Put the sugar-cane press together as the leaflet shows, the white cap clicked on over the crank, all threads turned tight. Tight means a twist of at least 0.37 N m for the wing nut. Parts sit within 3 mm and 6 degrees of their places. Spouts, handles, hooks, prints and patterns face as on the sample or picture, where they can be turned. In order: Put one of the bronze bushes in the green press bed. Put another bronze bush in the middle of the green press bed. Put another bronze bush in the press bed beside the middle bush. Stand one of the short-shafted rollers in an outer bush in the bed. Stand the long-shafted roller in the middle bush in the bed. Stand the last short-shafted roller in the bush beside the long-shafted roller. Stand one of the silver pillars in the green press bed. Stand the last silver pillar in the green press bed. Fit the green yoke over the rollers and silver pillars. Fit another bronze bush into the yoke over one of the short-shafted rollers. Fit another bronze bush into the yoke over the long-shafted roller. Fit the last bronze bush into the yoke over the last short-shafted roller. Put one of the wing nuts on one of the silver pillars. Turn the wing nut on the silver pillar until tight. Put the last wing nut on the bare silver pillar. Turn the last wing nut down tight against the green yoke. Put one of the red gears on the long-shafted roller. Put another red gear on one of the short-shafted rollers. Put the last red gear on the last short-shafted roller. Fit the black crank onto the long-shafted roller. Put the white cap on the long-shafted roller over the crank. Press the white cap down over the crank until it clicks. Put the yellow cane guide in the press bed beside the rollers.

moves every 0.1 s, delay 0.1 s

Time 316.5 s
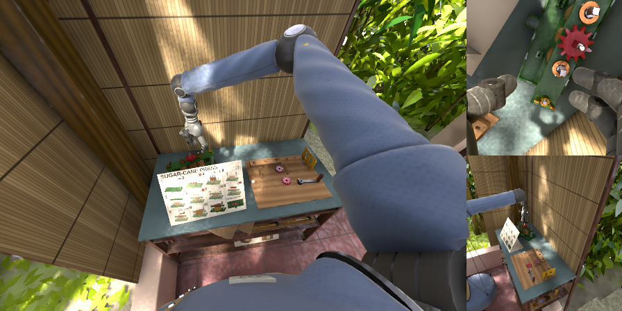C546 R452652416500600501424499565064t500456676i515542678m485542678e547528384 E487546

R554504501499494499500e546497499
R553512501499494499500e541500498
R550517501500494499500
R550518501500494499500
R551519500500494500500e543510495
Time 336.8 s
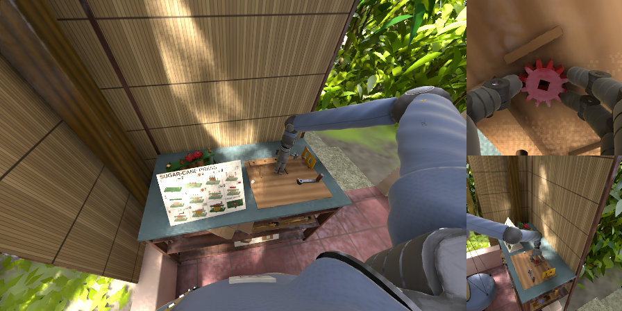C546 R578708421500600500462500407049t500462676i515536678m485532677e641559356 E487546

R474475497500512500500
R465473497499514500500
R457475497500515500500e480494515
R452477496500515500500
R448478496500514500500
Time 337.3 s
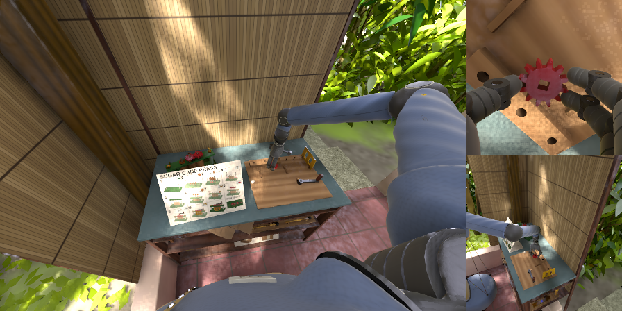C546 R564697420500600500442500418049t500462676i515536678m485531677e637556360 E487546

R448480496500514500500
R448481496500515500500e468500520
R447482495499516500500e465498520
R446481496499516500500
R447480496500516500500
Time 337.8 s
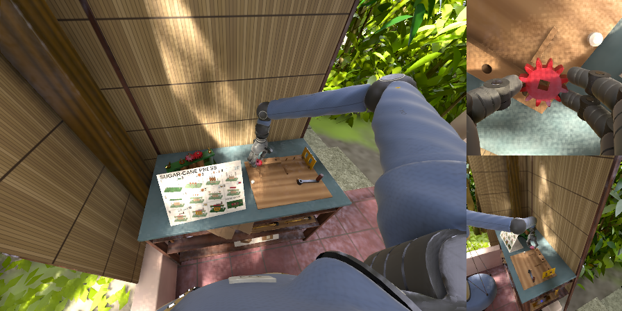C546 R536687418500600500422500438049t500462676i515536678m485531677e621554370 E487546

R448481495500516500500
R448481495500517500500e463499515
R447482496500517500500
R447482496500516500500e457490515
R447482495500517501500
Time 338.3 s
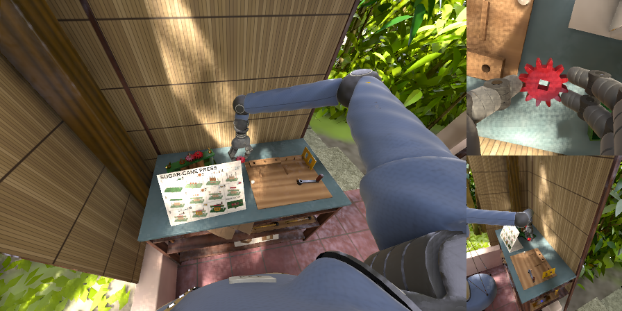C546 R508678416501600500406500465049t500462676i515536678m485531677e601554378 E487546

R447480496500517501500
R448481495500517500500
R448482496500518500500
R447482495500518500500
R447481495500518500500
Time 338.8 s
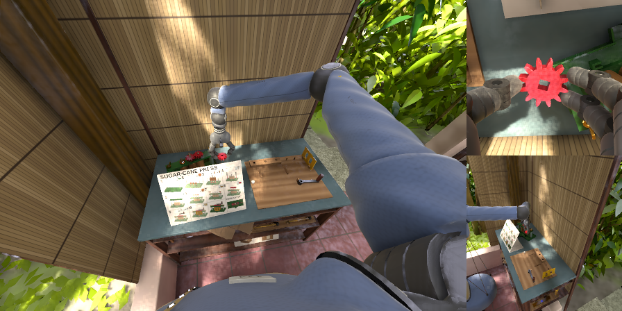C546 R480669415500600499400500498049t500462676i515536678m485531677e578551384 E487546

R447481495501518500500
R448482496501517500500
R449482496500515500500
R451483495500513500500
R455486495501511500500
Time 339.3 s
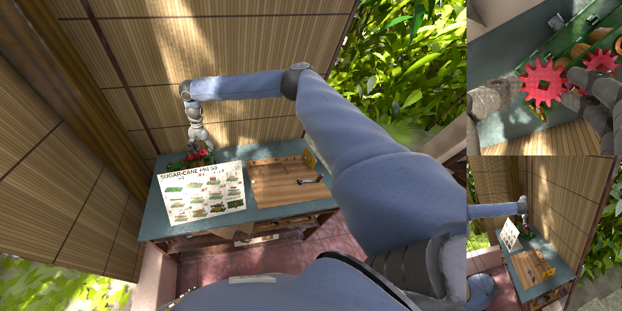C546 R452660413500600499405501530049t500462676i515536678m485531677e553551386 E487546

R462490496501511500500e451444492
R472494497500511500500e453424488
R480495499501510501500e467455490
R488501497500508501500
R493498501500506501500
